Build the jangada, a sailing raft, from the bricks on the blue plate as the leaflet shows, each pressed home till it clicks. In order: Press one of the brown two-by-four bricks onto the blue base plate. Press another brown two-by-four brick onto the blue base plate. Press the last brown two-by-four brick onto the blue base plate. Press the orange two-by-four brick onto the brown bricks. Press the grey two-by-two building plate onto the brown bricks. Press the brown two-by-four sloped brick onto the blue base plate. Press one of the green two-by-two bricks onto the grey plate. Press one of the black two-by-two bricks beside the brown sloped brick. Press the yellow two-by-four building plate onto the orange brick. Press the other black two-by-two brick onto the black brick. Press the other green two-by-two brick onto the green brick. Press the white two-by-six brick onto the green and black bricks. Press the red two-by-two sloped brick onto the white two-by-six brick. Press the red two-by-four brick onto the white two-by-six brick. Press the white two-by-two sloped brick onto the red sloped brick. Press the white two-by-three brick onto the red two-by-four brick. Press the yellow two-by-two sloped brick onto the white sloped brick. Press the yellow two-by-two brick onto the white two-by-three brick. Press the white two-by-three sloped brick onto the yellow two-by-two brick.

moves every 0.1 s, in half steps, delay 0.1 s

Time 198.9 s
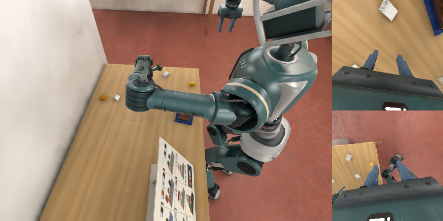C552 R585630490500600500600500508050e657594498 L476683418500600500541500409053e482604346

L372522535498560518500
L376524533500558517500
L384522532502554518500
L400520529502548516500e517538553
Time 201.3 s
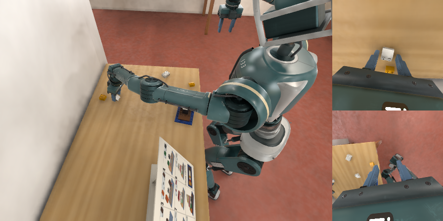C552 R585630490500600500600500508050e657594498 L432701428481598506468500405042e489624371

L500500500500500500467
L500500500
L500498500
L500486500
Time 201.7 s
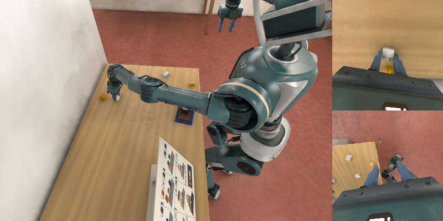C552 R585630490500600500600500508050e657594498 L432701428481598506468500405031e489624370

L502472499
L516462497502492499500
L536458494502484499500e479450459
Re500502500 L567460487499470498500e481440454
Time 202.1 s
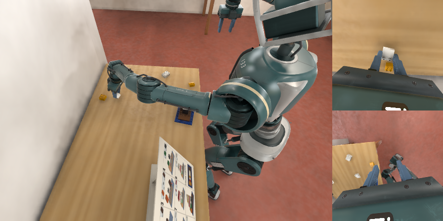C552 R585630490500600500600500508050e657594498 L434695428481598506472500404031e487620367

L596466483499456496500e487442452
L614470481499446498500e492446460
L620472481499442498500e498452475
L624474479499442496500e501460485
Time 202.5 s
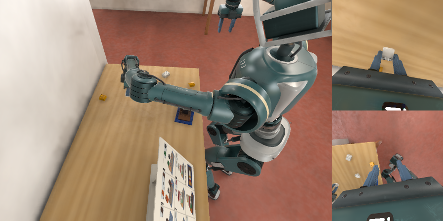C552 R585630490500600500600500508050e657594498 L458686424479598498511501401031e484605356

L624474479499442496500e504464492
L622472480499442496500e506466500
L623472482499440498500
L623472482497440499500
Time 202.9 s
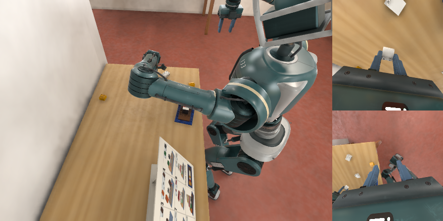C552 R585630490500600500600500508050e657594498 L481680421482598491547501412031e484599355

L625472481497442499500
L623472482499442498500e514472527
L624472484499442498500e515474531
L618474486499444498500e519474536
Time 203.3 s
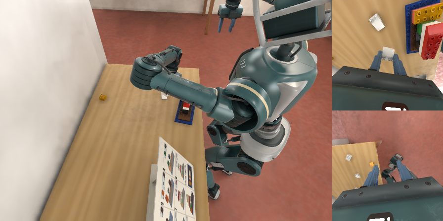C552 R585630490500600500600500508050e657594498 L507674417487598485580501440031e487593359

L610478487499448498500
L592486489499456498500
L569496492499468498500
L541506496499482498500
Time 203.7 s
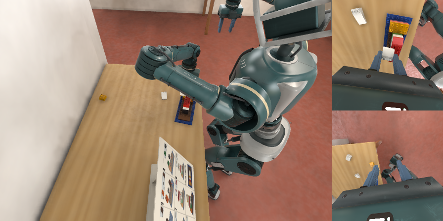C552 R585630490500600500600500508050e657594498 L529670414494598481596501472031e491589366

L516514498499492498500
L504512501
L501506502
hold
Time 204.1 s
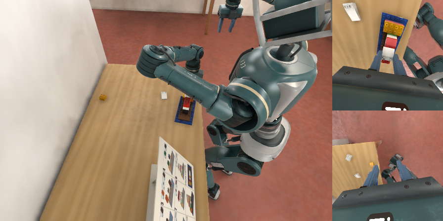C552 R585630490500600500600500508050e657594498 L533672413496598481597500477031e491590369

L500502500
hold
hold
hold
L500488500
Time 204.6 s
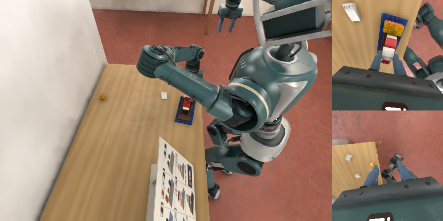C552 R585630490500600500600500508050e657594498 L533672413496598481597500477031e491590369

L497478499
L484482497
L468498494
L446522491
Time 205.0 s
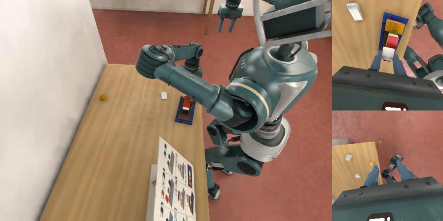C552 R585630490500600500600500508050e657594498 L531669413496598481597500477031e491588367

L430544487e481520464
L418560484
L414566484
L416568485501502502500
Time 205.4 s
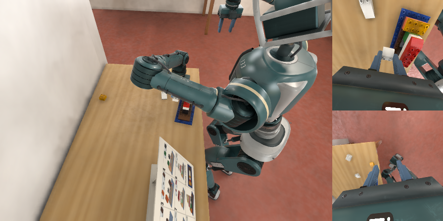C552 R585630490500600500600500508050e657594498 L515679410496598480597500477031e487593359

L423566485
L437558488
L453548493
L473536497
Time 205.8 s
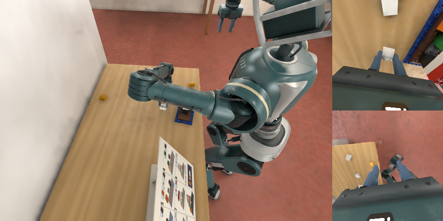C552 R585630490500600500600500508050e657594498 L498694407495598480597500477031e483603353

L491524499e500508506
L500512500
hold
hold
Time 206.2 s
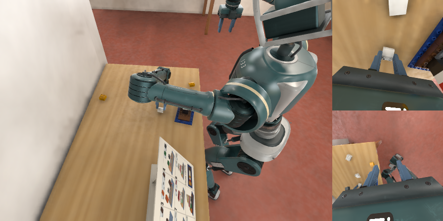C552 R585630490500600500600500508050e657594498 L497698407495598480597501477031e483605354

hold
L500500500
L500504500
L500510500
L500512500
L500512500
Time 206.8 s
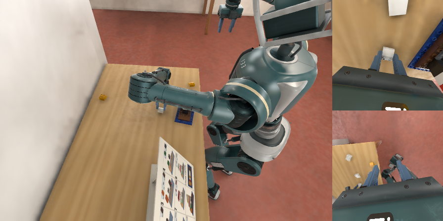C552 R585630490500600500600500508050e657594498 L497699407495598480597501477031e483605354

L500510500
L500500500
hold
hold
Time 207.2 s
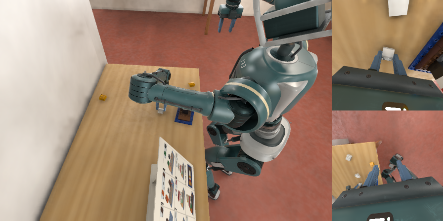C552 R585630490500600500600500508050e657594498 L497700407495598480597500477031e483606355

hold
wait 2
L500500500500500500522
hold
hold
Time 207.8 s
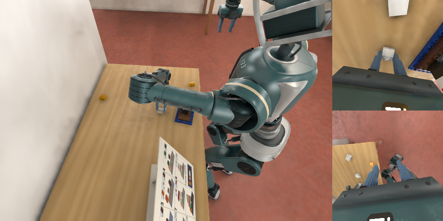C552 R585630490500600500600500508050e657594498 L497700407495598480597501477035e483606355

hold
hold
L500492500
L500482500
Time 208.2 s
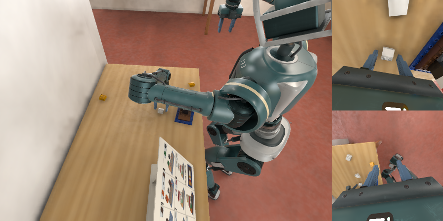C552 R585630490500600500600500508050e657594498 L497700407495598480597501477053e483606355

L500468500504500499500
L502458499508500497500
L502466499517500494500
L504484499529500492500
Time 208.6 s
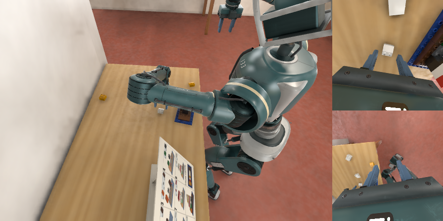C552 R585630490500600500600500508050e657594498 L497692407496599485597500477053e483602348

L501502497527500493500
L501514497514500497500
L500516500504500499500
hold
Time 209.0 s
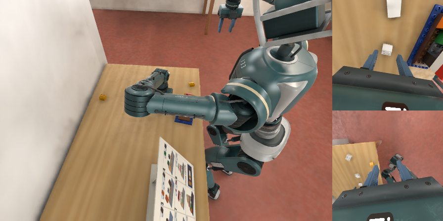C552 R585630490500600500600500508050e657594498 L497693406500600500597500477053e482604340

L500502500
hold
hold
L500510500
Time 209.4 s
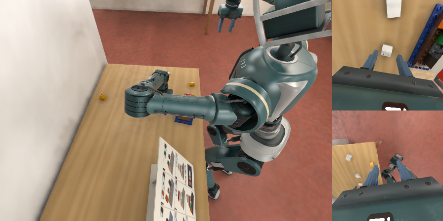C552 R585630490500600500600500508050e657594498 L497694406500600500597500477053e482605340

L497524499
L495534498e500508511
L497534499e499510509
L500522500
